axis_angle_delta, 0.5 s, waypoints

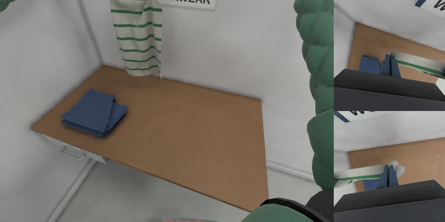R 939 -90 1354, 28 -11 -95, -41 -91 -2, 3. L 1016 77 1351, 27 -15 -95, -43 -90 2, 3. Base. Head -10 48. Camera 146 -14 1511, 65 -12 -75, -17 -98 0

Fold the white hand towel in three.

right position: -0.3 -0.1 -0.1; rotation: -0.88 0.31 -0.35 1.0; gripper: 0.0
left position: -0.3 0.1 0.0; rotation: 0.64 -0.53 0.56 1.2; gripper: 0.1
base: 0.0 0.0 0.0
